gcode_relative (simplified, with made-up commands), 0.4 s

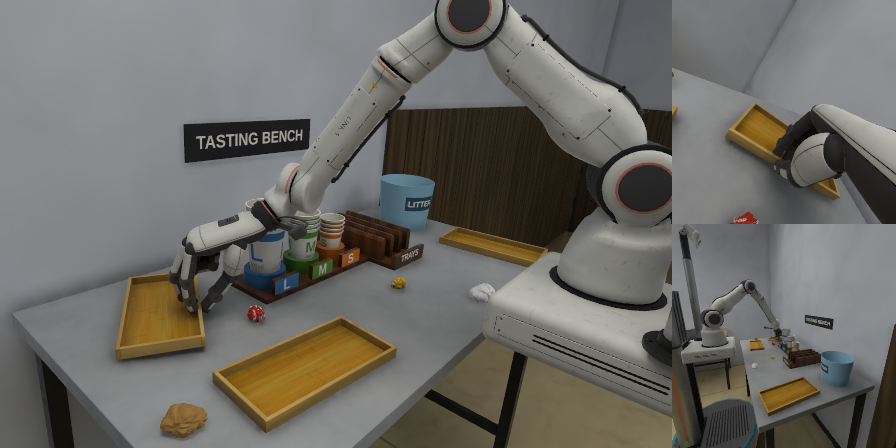R 649 381 835, 12 20 -97, 52 82 24, 1, tips 22 58 176, 34 79 178, 9 81 177, -14 60 80, -31 60 72. Base. Camera -40 828 1271, 61 -73 -31, -75 -65 7

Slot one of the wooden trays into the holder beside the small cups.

G91 G1 X-0.5 Y0.2 Z17.4 A0.0 B0.0 C0.0 S0.0
